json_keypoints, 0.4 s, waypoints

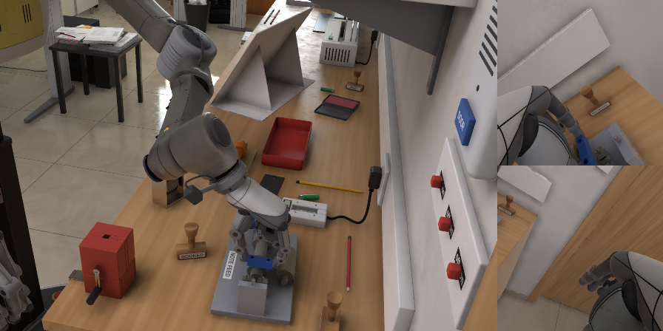R 524 -425 230, 0 0 -100, 100 0 0, 104, tips 9 -10 133, 25 112 135, 7 113 135, -11 113 131. L 737 -66 99, 0 0 -100, -95 -31 0, 23, tips 14 -24 134, 18 -78 136, 7 -48 68, -11 -46 61. Base. Camera 988 -705 690, -35 79 -51, 90 44 6
{"right": {"points": [524.6, -425.2, 350.2, 462.5, -424.9, 230.4, 586.2, -424.9, 230.1], "thumb": [8.8, -10.0, 133.1], "index": [24.9, 112.2, 134.9], "middle": [6.5, 112.7, 135.3], "ring": [-11.4, 113.1, 131.3]}, "left": {"points": [737.4, -66.2, 219.4, 717.2, -72.6, 99.4, 757.8, -59.5, 99.5], "thumb": [14.2, -24.0, 133.9], "index": [17.5, -77.6, 135.5], "middle": [7.0, -48.1, 68.1], "ring": [-10.9, -46.0, 60.8]}, "base": [0.0, 0.0, 0.000]}

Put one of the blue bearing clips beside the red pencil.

{"right": {"points": [525.0, -424.2, 350.4, 462.9, -423.9, 230.5, 586.6, -423.9, 230.3]}, "left": {"points": [768.2, 19.6, 210.1, 755.0, 15.6, 90.2, 780.9, 24.0, 90.1], "thumb": [17.2, -54.7, 124.7], "index": [21.2, -47.0, 125.5], "middle": [7.0, -48.0, 68.0], "ring": [-10.9, -47.2, 60.2]}, "base": [0.0, 0.1, 0.000]}
